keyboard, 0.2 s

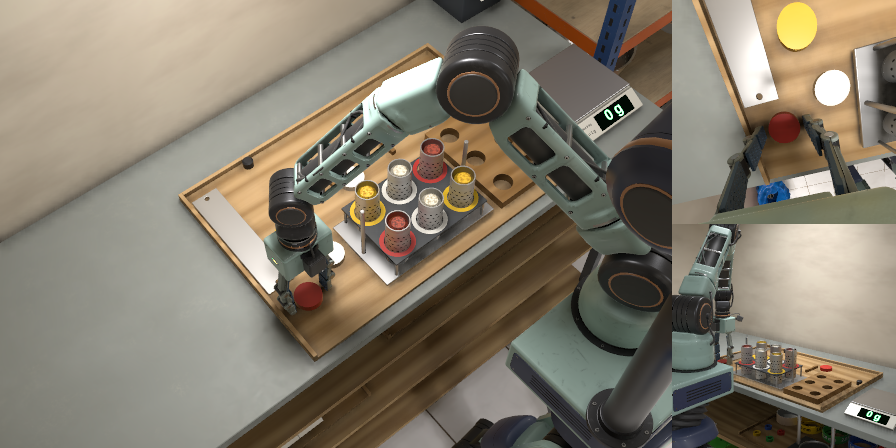R -113 1253 706, 1 100 0, 79 0 61, 65. Base. Camera 1286, -4 83 56, 100 5 0

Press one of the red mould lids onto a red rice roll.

> d1 f1
